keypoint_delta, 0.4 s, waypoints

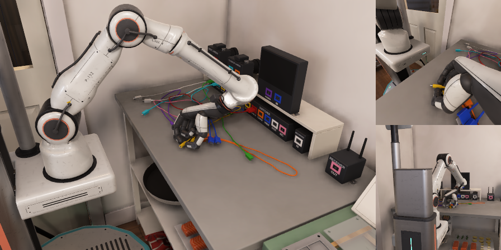R -20 646 955, -35 87 -35, -70 0 71, 4, tips 24 48 155, 25 85 157, 9 62 105, -14 57 94, -30 55 85. Base. Camera 1504, 0 51 86, 100 1 0

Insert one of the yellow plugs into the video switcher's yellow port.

R500504500497499504503499497t500505500i501491500m500500500r500500500l500500501 B500500500
